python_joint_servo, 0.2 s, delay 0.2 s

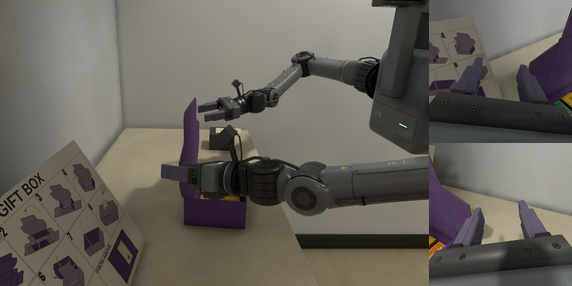R joints 101 68 -125 117 19 -28 -108, 630 -250 221, 94 33 -13, 35 -91 24, 58. L joints 90 63 -109 96 11 2 -106, 697 254 220, 82 -56 -13, -58 -78 -24, 59. Torso joints 299. Base. Camera 655 909 510, -5 -94 -33, -100 5 3
right.servo_j([1.769, 1.187, -2.184, 2.046, 0.333, -0.482, -1.887])
right.gripper.move(0.058)
left.servo_j([1.576, 1.096, -1.906, 1.673, 0.193, 0.028, -1.846])
left.gripper.move(0.059)
torso.move(0.299)
base.move(0.000, 0.000, 0.000)

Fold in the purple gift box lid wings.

right.servo_j([1.717, 1.121, -2.117, 1.988, 0.314, -0.499, -1.864])
left.servo_j([1.569, 1.046, -1.897, 1.631, 0.191, 0.019, -1.834])
torso.move(0.297)
